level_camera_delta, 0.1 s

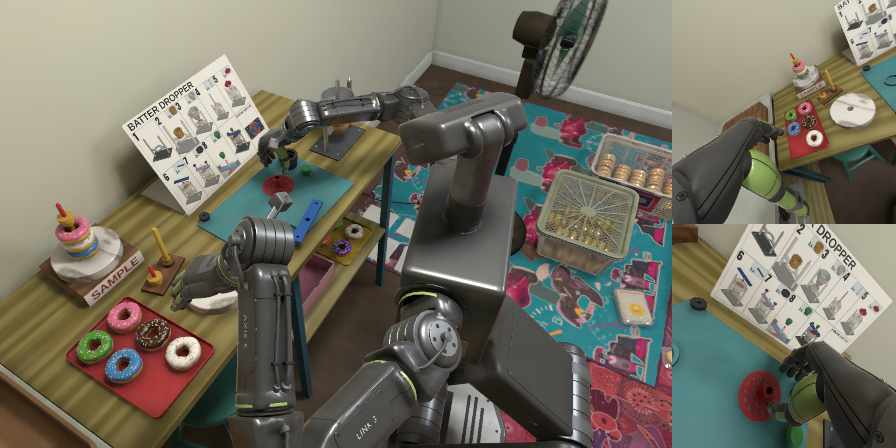R -181 906 1048, 0 100 0, -82 0 57, 46, tips 15 16 125, 21 77 126, 4 78 126, -12 78 122, -28 80 110. L -194 676 452, 0 100 0, 95 0 -30, 96, tips 15 12 123, 21 -106 124, 4 -106 125, -13 -107 122, -28 -104 102. Base. Camera 1791, -1 74 67, 100 1 0

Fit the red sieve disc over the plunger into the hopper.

R500505500500500500497t500503500i500497500m500498500r500498500l500498500 L500500500
